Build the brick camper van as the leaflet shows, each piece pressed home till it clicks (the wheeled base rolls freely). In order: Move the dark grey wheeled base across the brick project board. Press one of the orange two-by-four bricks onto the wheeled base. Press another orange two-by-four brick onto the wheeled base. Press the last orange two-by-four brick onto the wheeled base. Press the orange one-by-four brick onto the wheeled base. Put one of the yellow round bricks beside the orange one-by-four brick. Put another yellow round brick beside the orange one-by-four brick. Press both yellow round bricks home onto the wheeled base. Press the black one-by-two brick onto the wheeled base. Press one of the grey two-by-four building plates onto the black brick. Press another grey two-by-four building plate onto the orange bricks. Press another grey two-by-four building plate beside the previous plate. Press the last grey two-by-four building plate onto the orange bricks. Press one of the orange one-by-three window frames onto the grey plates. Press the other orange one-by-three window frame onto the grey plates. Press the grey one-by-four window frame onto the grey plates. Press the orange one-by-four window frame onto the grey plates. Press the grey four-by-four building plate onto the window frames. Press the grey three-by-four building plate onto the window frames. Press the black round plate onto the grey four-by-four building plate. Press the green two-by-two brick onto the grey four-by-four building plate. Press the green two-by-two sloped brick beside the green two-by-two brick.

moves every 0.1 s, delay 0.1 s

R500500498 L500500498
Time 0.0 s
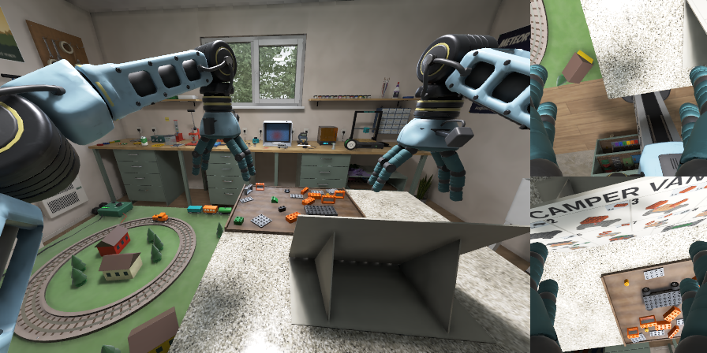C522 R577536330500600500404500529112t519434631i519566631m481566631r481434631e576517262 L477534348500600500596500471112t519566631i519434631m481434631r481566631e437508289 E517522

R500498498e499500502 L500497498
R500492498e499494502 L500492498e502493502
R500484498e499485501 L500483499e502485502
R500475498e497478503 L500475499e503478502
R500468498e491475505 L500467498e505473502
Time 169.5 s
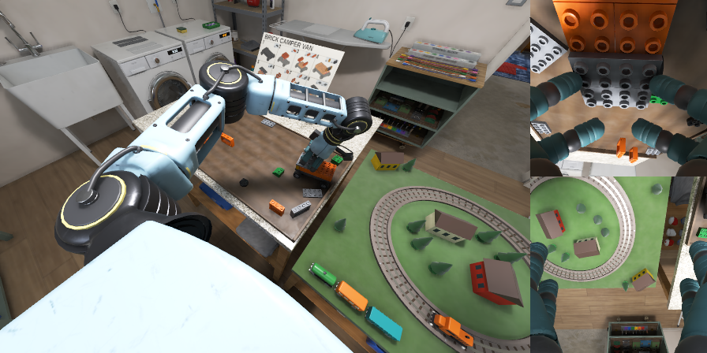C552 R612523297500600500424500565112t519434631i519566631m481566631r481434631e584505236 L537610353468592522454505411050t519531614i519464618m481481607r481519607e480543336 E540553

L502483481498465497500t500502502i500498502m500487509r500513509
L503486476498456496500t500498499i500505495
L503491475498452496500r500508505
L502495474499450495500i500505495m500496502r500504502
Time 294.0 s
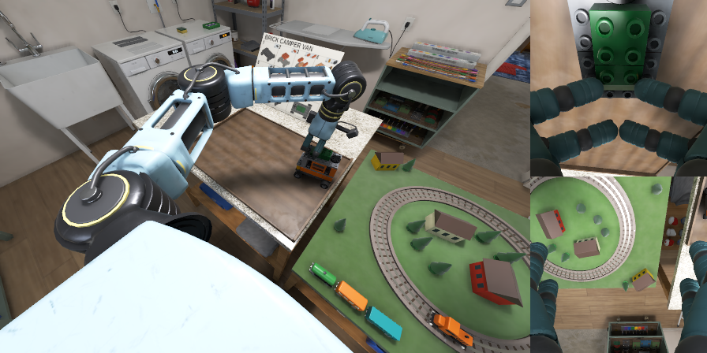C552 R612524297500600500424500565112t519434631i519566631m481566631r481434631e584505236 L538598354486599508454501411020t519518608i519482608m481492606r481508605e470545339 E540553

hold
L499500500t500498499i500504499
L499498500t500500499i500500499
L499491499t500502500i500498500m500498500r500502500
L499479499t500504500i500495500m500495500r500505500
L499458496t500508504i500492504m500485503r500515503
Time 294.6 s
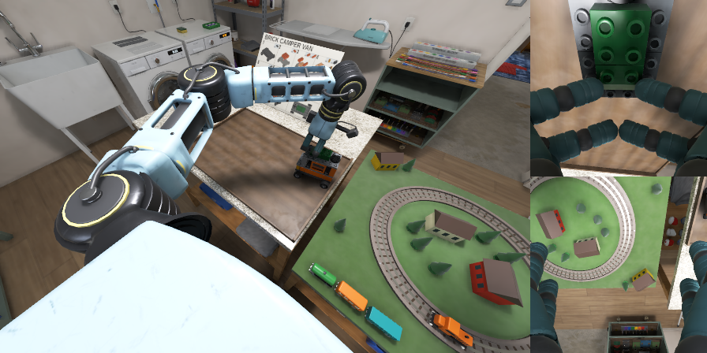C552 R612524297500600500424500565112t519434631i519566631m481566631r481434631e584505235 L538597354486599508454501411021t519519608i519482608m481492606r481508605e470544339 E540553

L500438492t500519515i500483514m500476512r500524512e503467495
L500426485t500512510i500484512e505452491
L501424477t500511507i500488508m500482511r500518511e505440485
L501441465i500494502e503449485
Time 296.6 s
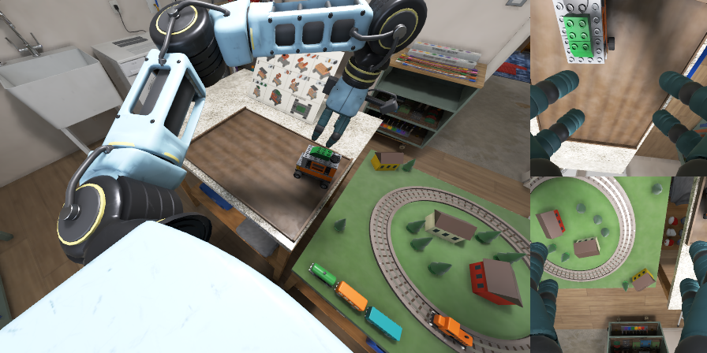C552 R612524297500600500424500565112t519434631i519566631m481566631r481434631e584505235 L539568337485599508454501411060t519538620i519462620m481463620r481538620e471523334 E540553

done
